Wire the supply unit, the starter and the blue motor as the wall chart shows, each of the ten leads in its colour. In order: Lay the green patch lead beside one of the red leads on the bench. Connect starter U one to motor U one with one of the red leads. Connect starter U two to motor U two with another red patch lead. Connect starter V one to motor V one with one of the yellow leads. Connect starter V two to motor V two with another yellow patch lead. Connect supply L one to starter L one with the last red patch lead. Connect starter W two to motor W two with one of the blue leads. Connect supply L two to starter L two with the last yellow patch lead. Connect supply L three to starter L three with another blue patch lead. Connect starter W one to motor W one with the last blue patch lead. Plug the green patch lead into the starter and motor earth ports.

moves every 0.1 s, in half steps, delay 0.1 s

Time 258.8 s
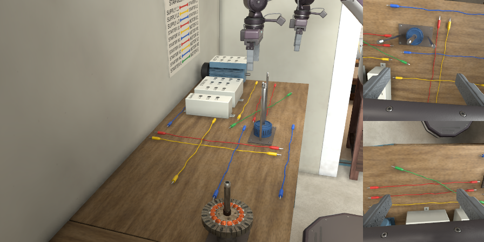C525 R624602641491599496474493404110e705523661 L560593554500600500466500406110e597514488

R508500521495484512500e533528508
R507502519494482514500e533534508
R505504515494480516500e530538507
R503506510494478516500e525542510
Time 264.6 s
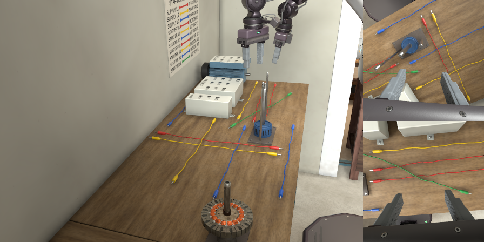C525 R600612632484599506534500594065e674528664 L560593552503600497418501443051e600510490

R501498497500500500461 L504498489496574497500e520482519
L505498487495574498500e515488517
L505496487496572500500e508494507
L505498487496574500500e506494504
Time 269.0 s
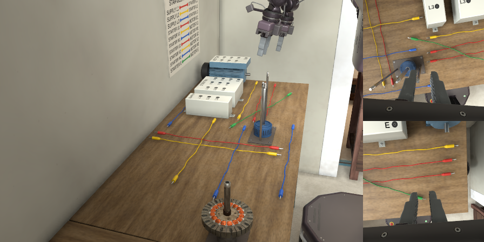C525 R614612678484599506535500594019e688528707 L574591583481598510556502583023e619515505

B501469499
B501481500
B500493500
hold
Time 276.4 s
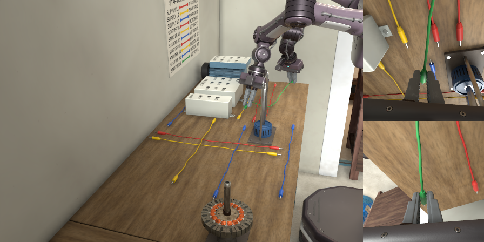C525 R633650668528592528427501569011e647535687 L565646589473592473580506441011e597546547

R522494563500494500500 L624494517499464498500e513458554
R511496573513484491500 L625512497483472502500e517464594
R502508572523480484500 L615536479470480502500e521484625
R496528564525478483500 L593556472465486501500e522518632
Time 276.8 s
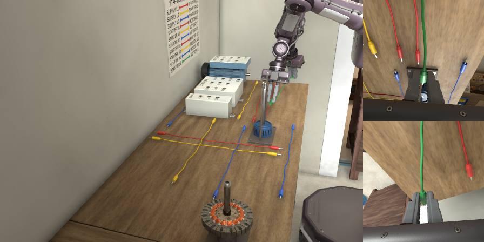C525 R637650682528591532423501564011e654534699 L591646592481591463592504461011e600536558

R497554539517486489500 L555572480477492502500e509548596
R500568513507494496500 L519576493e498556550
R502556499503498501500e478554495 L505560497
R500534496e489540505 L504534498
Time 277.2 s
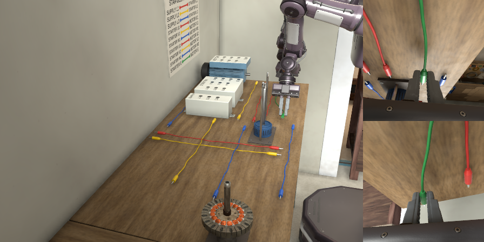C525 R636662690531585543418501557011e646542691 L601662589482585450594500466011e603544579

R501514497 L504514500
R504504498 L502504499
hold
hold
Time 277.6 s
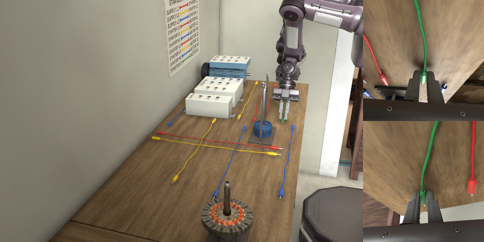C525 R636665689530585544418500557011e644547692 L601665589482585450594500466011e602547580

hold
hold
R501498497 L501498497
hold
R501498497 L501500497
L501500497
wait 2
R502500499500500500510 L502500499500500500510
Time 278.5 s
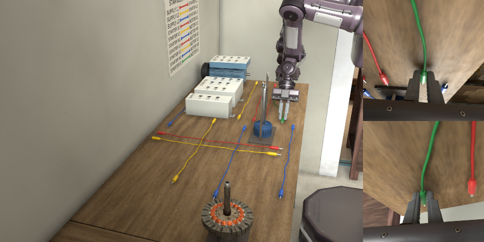C525 R636665689530585543418500557011e644547692 L600665589482585450594500466011e602547580

R502500499500500500508 L502500499500500500508
L502502499
R501500497
hold
R504496498 L502494499
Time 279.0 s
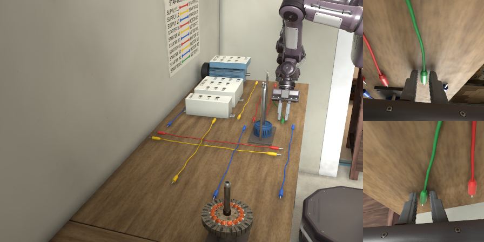C525 R636665689530585543418500557019e644547692 L600666589482585450594500466019e602548580

R501482497 L502480499
R499462494498500501500 L503462501502500499500
R493432486494496505500 L501434506506502499500
R483410475486492512500 L494412510513506498500
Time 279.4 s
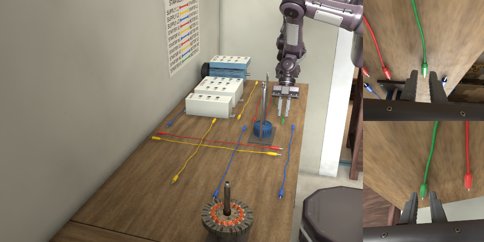C525 R635660688529586542418500557019e646544693 L600660589482586451594500465019e602544579

R466412468473484518500 L475414508520508495500
R448430472469474519500 L452430506523510493500
R435458518497470504500 L432458502504498498500
R433488564529474486500 L423488498480486505500
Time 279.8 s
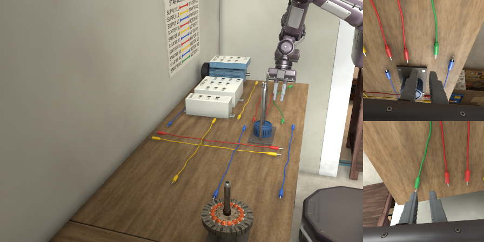C525 R626642683513594531410498544019e658530701 L593642591482592464592502461019e604530562

R450530562532482484500e434526425 L439530499476486505500
R474558537520490490500e446546449 L468558498484492503500
R494552516512496497500 L492552497492496502500
R504532505 L504532498
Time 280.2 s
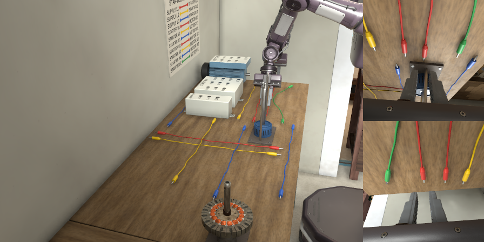C525 R617649694517586548406500533019e648534689 L582649591484585451595499468019e603537573

R504514500 L505514497
L504504498
hold
hold
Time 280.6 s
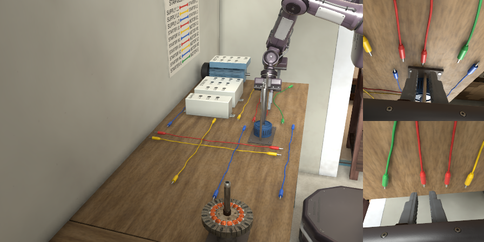C525 R617653695517585550405500533019e645538688 L582653591484585450595500469019e603540575

R503508501 L501508497
R505516502 L503516496
R504524505 L502524495
R503528505e493530508 L499528494
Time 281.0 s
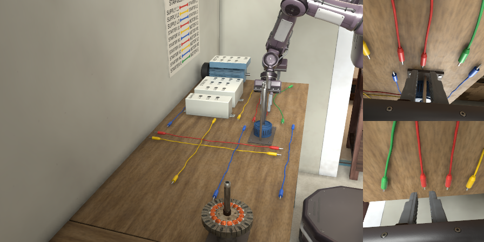C525 R617655695517585550405500533019e645539688 L582655590484585450595499469019e602542576

R503532505e494540516 L498532492
R504532505e495536512 L499532494
R504528503 L501528497
R503524501500498500500 L501522497
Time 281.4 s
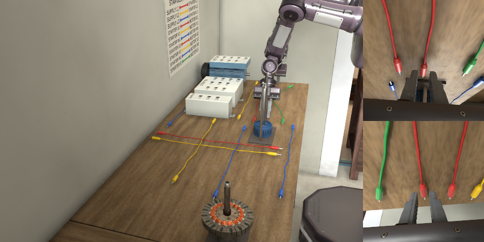C525 R618663697517585550405500533019e644546690 L581663589484585450595499469019e601547577

R502516499 L503516496
R502508499 L502508499
R502502499 L502504499
hold
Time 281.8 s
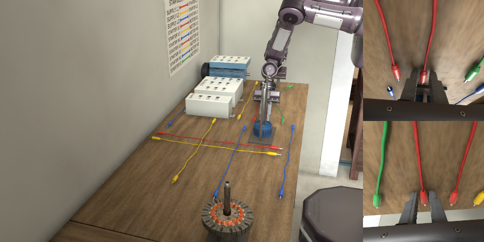C525 R618666697517585550405500532019e643549690 L581666589484585450595500469018e601549578

hold
R502502499500500500481 L502502499500500500481
hold
hold
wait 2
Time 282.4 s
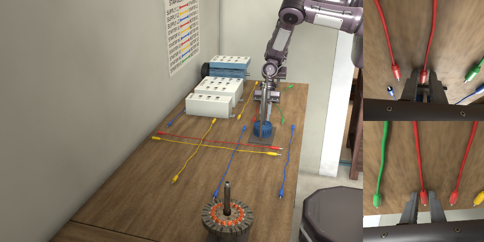C525 R618666697517585550405500532011e643549689 L581666589483585449595500469011e601549578

hold
hold
hold
R498488496498502501500 L503488505502498499500
R494470492496502502500 L503470514504496498500
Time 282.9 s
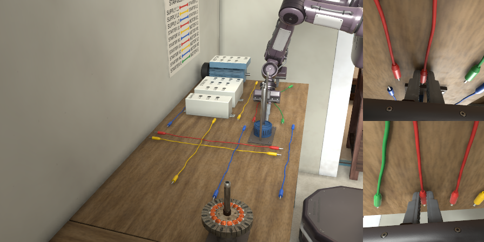C525 R618666696517585550405500532010e643549689 L581666589484585449595500469010e601549578

R486442494489508505500 L494442529512492497500
R479422499478516509500 L488420544522486494500
R469412513464524513500e566460577 L474414555534476492500
R460416528456528519500e583478593 L460418564542470491500
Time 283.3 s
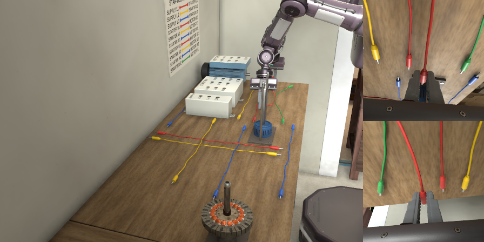C525 R613652696516591538408500540010e648541695 L579652597491591459597500477010e601542573

R456426542454532525500e587492587 L452426566549466491500
R455436544453534527500e584512577 L451436564551466495500
R455442544455534531500e582530571 L449442560553466499500e489518423
R455446544459534534500 L449446559552466501500
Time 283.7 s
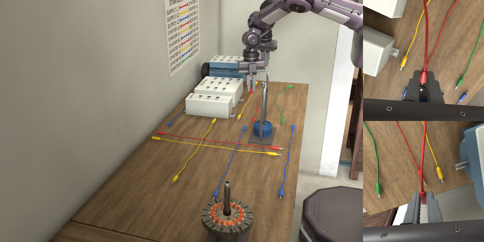C525 R603637705502600501421501561010e668538714 L568637612501600494600499502010e600536557

R454446543462534536500 L449452559552466506500
R450444538464536540500 L448452566552464510500
R444444532467536541500 L449454569549464514500
R435444527472538543500 L450456576548464517500
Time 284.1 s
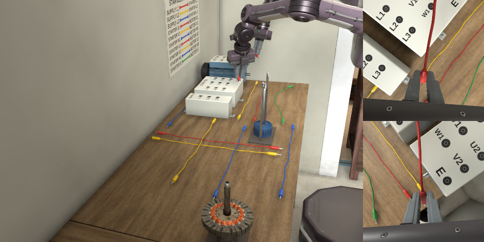C525 R592625714471593477440501580010e685545726 L556626626493595531596498528010e599541541

R425440519476540543500 L449462583548462521500
R418438509479542544500 L448466590546460526500
R405438497485544543500 L450472598543460528500
R395444487491546540500 L453484605539460530500
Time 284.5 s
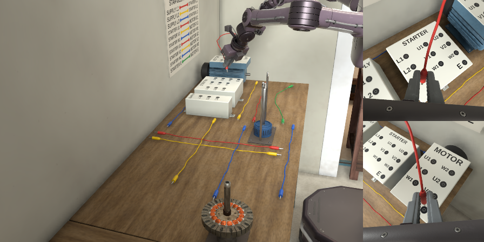C525 R575612719437574476466501594010e695552730 L544618645466576555584498554010e598548537

R394472479495544536500e451512491 L454516602532462529500
R403506479497540530500 L456546593525466528500
R428538484500526522500 L468564567517476521500
R456556488502514513500 L484568539511488513500
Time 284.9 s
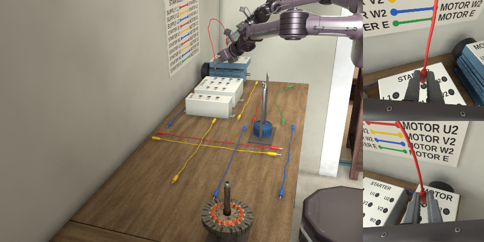C525 R553609716417555496496501600010e687556728 L534623666438554557567499574011e595559553

R480548490 L494554519e502534541
R492530488501502502500 L501534506
R501514493 L504514500498500501500
R502504495
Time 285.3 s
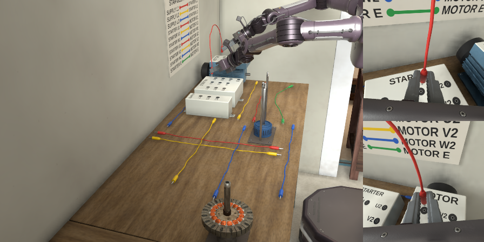C525 R548618715414552500501500600010e681561727 L531633670434550556565499576011e595566561

L504502498500500500500
hold
hold
hold
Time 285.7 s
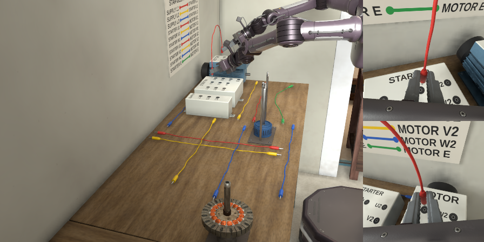C525 R548618715415552500500500600010e681561727 L532633670434550556565500576011e595567561

hold
hold
R503496496 L505498496
hold
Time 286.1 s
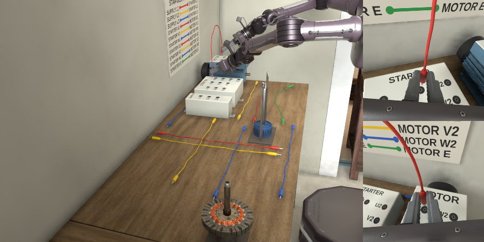C525 R548618715415552500500500600010e681561727 L532633670434550556565500576011e595567561

hold
L501498497
hold
R501502497 L501502497
R500508496 L501508497499500498500
R500512496501500497500 L500512496
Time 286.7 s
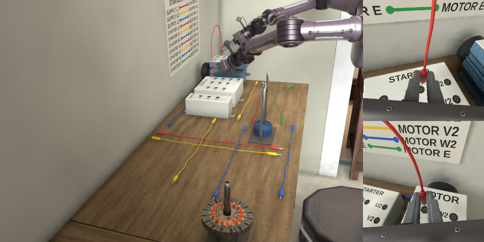C525 R548618715415552500500500600010e681561727 L532634670434550556565500576011e595567561

R500514496 L500514496499500498500
R502516495 L500516496497500499500
R503518496 L501516497
R504516498 L503516496
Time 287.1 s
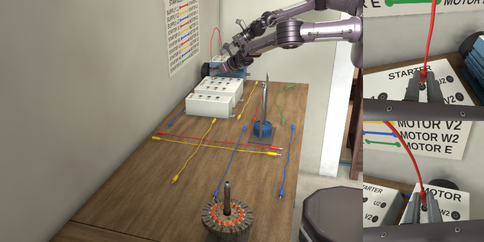C525 R548622715415553500500500600010e680562726 L532637669435552555565500576011e595568562

R502514499e486498494 L503514496
R501510497e486496494 L503508496
Re489506496 L501504497
L501504497
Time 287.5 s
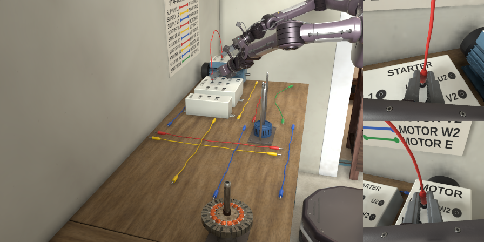C525 R548625715415552500500500600010e679562726 L532640669435552555565500576011e595570563

hold
hold
R503514496 L501514497
R503526496 L503524496
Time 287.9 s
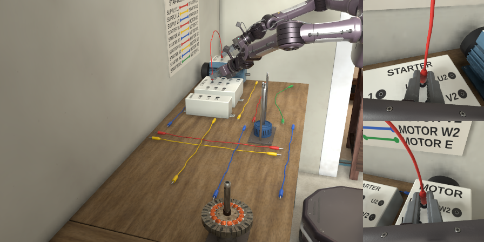C525 R548625715415552500500500600010e679563726 L532640669434552555565500576011e595570563

R505540496 L503532496
R505544496 L503534496
R505546496 L503536496498500496500
R505540496 L503536496
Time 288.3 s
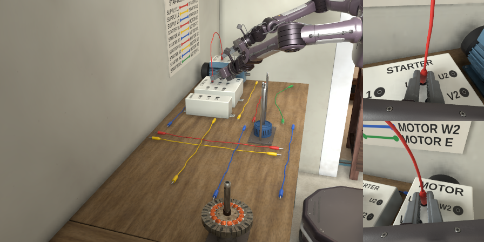C525 R548628715413550501501499600010e678565726 L532642669433549556564500577011e596572564

R505538497499498489500
hold
R505528497 L503522496
R505518497 L503514496
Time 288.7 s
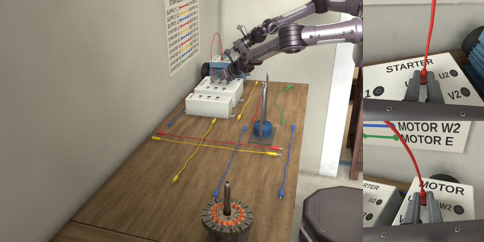C525 R548628715413549501501500600010e678566725 L532643669433549556564500577011e596573565

R503508496 L503504496
R503498496 L503498496
L503496496
hold
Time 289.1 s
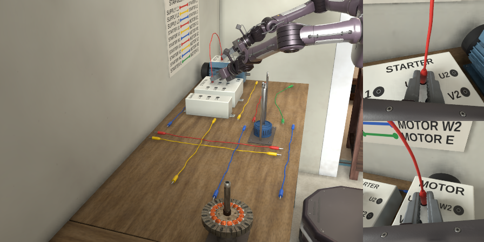C525 R548628715415552500500500600010e678565726 L532643669434551555564500577011e596572564

R505496497
hold
hold
hold
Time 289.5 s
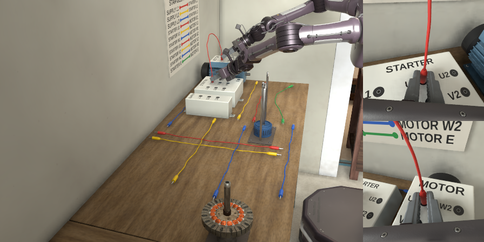C525 R548628715415553500500500600010e679564726 L532643669435552555564500577011e596572564

R505498496500500500510 L503498496500500500510
R505498496500500500509 L503498496500500500508
R505500496
L503500496
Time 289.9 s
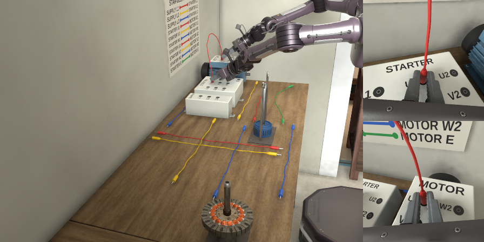C525 R548628715415553500500500600011e679565726 L532643669435552555564500577011e596572564

hold
R502496499 L503496496
R510486497501500497500 L511486490499500498500
R523476493500496496500 L522476481496502497500
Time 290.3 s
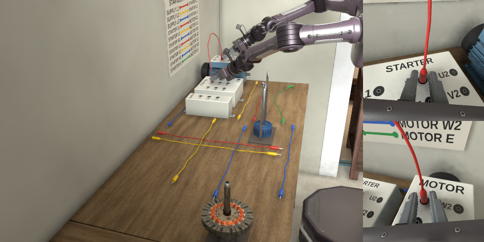C525 R549628715415553500500500600019e679565726 L532643669435552555564500577019e596572564

R541466480500490491500 L544464463491512491500
R559466467503482483500 L565458446483522484500
R564472453506472475500e517462503 L579462434475530477500
R564486444507466468500 L586474431467536474500
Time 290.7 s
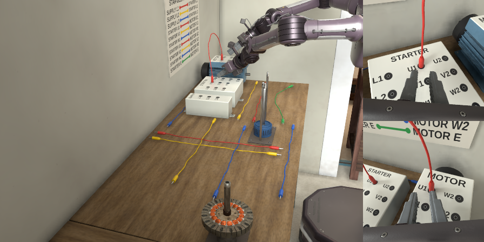C525 R557622711420559494493500600019e685560728 L541636662443560556571501571019e594564553

R559496442507464465500 L583482433463540474500e508438471
R554504447511462463500 L577490435458542474500
R553510454515462462500 L568494433455540477500
R554512460518462460500 L561496430455540480500
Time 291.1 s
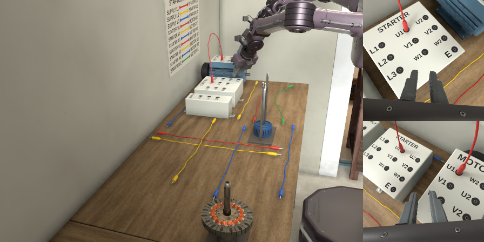C525 R571621698444580479463498593019e685552727 L560632646475585547590502544019e596551544

R557514470522462458500 L552498428454538483500
R557516479526462458500 L542500426453536485500
R556522491530462461500 L534506423451534491500
R553524499533462462500e429458437 L523508424452534492500
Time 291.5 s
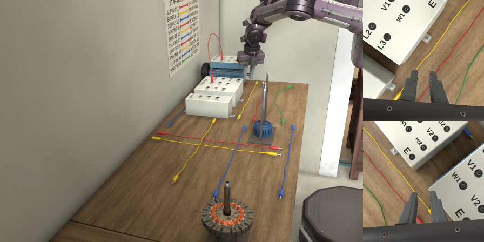C525 R583625693476596483438499578019e674544720 L570632631495598519599502517019e598541549

R553524508537464462500 L515510426453532494500
R551524513541466465500 L508512425453528499500
R550530516542466468500 L503516425453526501500
R549538518543466470500 L503522425454526502500
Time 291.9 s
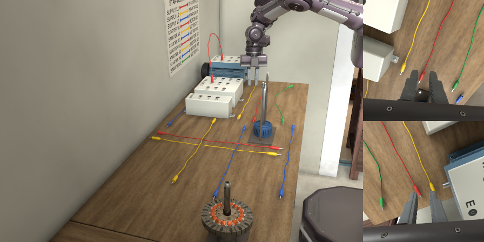C525 R594631695504600508419499559019e661536708 L572635615498599485600501494019e601535561

R549550518545468474500 L502534428456526506500
R546562517545470478500 L500548431457526508500
R536568514537476484500 L500558446468520507500
R524568508524484490500 L500560464478512506500
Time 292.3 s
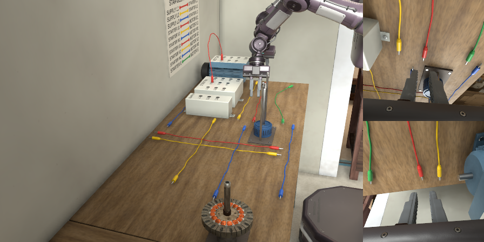C525 R604643700516589542407500537019e650537695 L572644600488589455597500474019e603537573

R515552504513490496500 L502550481488506503500
R507534501 L504532494
R504514498 L503514496
hold
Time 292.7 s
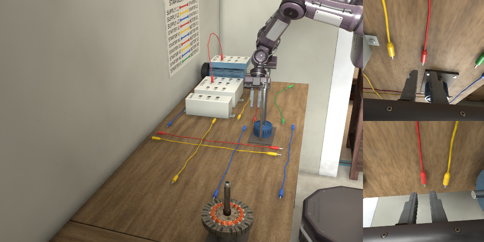C525 R606653701517585550405500532019e644545690 L572653596485585449596500471019e603545579

hold
R502498499
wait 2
R503500501 L503498501
R501500502
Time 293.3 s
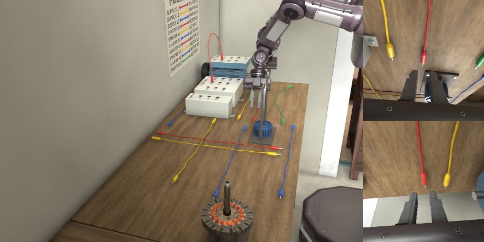C525 R606653701516585550405500532019e644545690 L572653596485585450596500471019e602545579

hold
hold
hold
R503508501 L500510496e502510513
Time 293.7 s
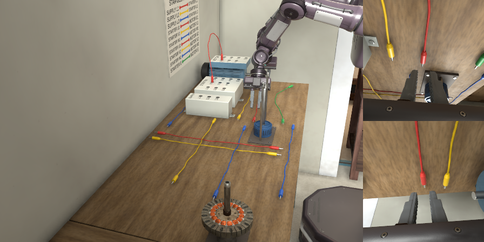C525 R606653701516585550405500532019e644545690 L572653596485585450596500471019e602545579

R504520503 L499520494
R505534506500498500500 L498532492
R504540507 L497540490
R503538505 L501540493
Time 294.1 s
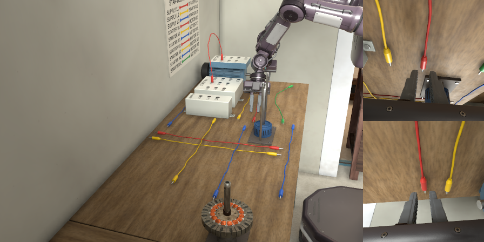C525 R606658702516585550405500531019e643548690 L572658596485585450596500471019e602547580

R503530501 L502532495
R502522499 L500522496
R502512499 L501514497
R504504500
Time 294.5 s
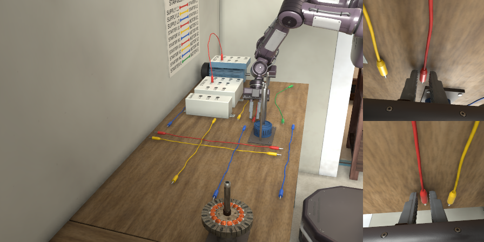C525 R606666703516585550405500531019e642553690 L571666594485585450596500471018e602553581

L502502499500500500500
hold
hold
R503500501499500498481 L502502499500500500482
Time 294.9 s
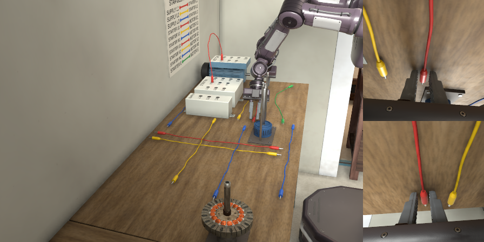C525 R606666703516585550405499531019e642553690 L571666594485585449596500471018e602553582

hold
hold
hold
hold
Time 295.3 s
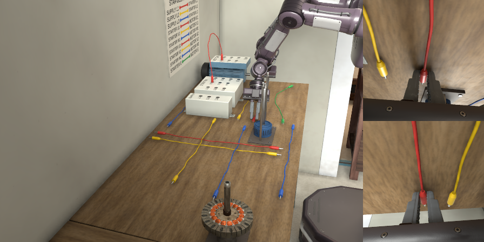C525 R606666703516585550405500531011e642553690 L571666595484585449596500471011e602553582

R502500499
hold
hold
R500486496 L503488505502500499500
R498468492496502502500 L504470513504498498500
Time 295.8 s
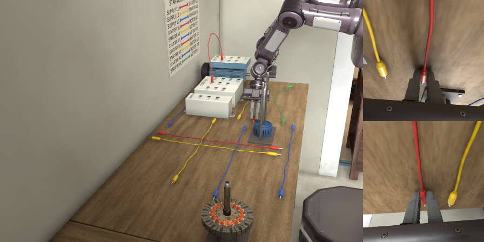C525 R606666703516585550405500531010e642553690 L571666595485585449596500471010e602553582

R495440498487508506500 L502440528513492498500
R493420508477514511500 L501418542521488497500
R491414527464520518500 L497414553530482494500
R491420545453526523500e598474604 L491420555539476494500
